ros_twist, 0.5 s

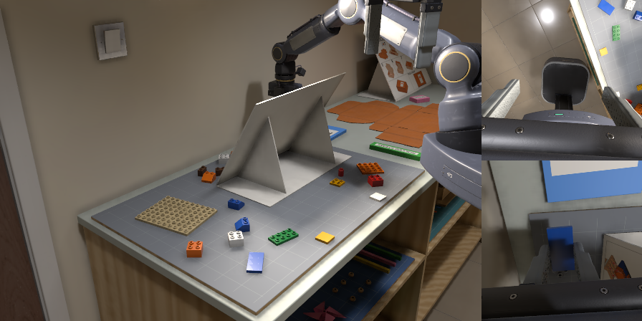R 278 -748 89, 0 0 -100, -52 86 1, 31. L 468 71 454, 0 0 -100, 0 -100 0, 110. Base. Camera 898 640 577, -29 -87 -39, -95 32 -3

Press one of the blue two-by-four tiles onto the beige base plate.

right_twist: {linear: {x: -0.004, y: -0.001, z: 0.000}, angular: {x: 0.00, y: 0.00, z: 0.00}}
right_gripper: {position: 0.000}
left_twist: {linear: {x: -0.006, y: -0.002, z: 0.002}, angular: {x: 0.00, y: 0.00, z: 0.00}}
left_gripper: {position: 0.110}
cmd_vel: {linear: {x: 0.020, y: 0.011}, angular: {z: 0.028}}
